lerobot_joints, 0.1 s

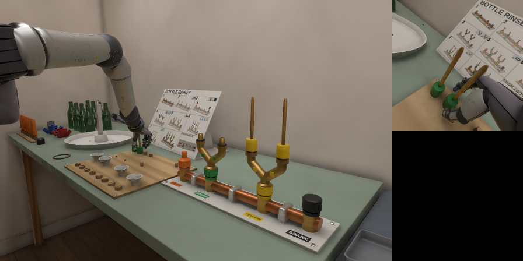R joints 101 -15 28 65 69 14 -63, 577 162 29, -4 31 -95, 99 12 0, 38, tips 13 14 105, 20 64 105, 5 65 106, -8 34 55. Torso joints 759. Base. Camera -16 -775 318, 69 70 -20, 71 -71 -1
{"j1.pos": 101.0, "j2.pos": -15.4, "j3.pos": 28.4, "j4.pos": 65.3, "j5.pos": 68.8, "j6.pos": 14.2, "j7.pos": -63.0, "grip.pos": 48, "thumb_x.pos": 12.8, "thumb_y.pos": 13.6, "thumb_z.pos": 104.6, "index_x.pos": 19.5, "index_y.pos": 64.3, "index_z.pos": 105.2, "middle_x.pos": 5.1, "middle_y.pos": 64.6, "middle_z.pos": 105.7, "ring_x.pos": -8.2, "ring_y.pos": 34.1, "ring_z.pos": 55.2, "t1.pos": 759.5, "forward.pos": 0.0, "left.pos": 0.0, "turn_left.pos": 0.0}

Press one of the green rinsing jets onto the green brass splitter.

{"j1.pos": 101.2, "j2.pos": -15.4, "j3.pos": 28.4, "j4.pos": 65.5, "j5.pos": 68.9, "j6.pos": 14.2, "j7.pos": -62.9, "grip.pos": 48, "thumb_x.pos": 12.9, "thumb_y.pos": 13.7, "thumb_z.pos": 104.6, "index_x.pos": 19.5, "index_y.pos": 64.5, "index_z.pos": 105.2, "middle_x.pos": 4.7, "middle_y.pos": 65.1, "middle_z.pos": 105.7, "ring_x.pos": -8.2, "ring_y.pos": 34.1, "ring_z.pos": 55.3, "t1.pos": 758.7, "forward.pos": 0.1, "left.pos": 0.0, "turn_left.pos": 0.0}
